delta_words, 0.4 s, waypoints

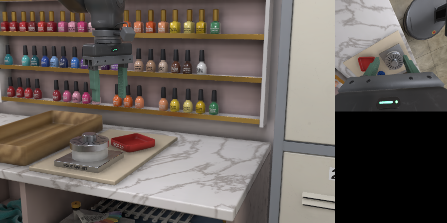R -139 168 947, 0 100 -1, -72 0 -69, 65. Base. Camera 367, 0 22 98, 100 0 0

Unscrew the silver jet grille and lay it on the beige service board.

R left 50 down 42 away 46 tipaway 1 cw 34 close 9 B500500500
